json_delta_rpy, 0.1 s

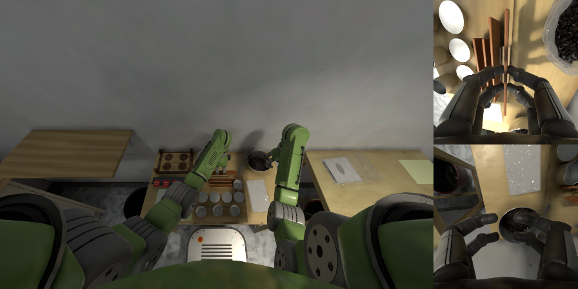R 457 -307 159, -1 0 -100, 8 100 0, 22, tips 18 -19 131, 18 19 131, -18 19 131, -18 -19 131. L 459 -25 79, -19 0 -98, 98 -1 -19, 0, tips 18 7 146, 18 -8 146, -18 -8 146, -18 8 146. Base. Head 0 55. Camera 106 -2 851, 57 0 -82, 0 -100 0

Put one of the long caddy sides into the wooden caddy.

{"left": {"position": {"x": 3.7, "y": 12.5, "z": 11.5}, "rotation": {"roll": 0.0, "pitch": -0.6, "yaw": 0.0}}}
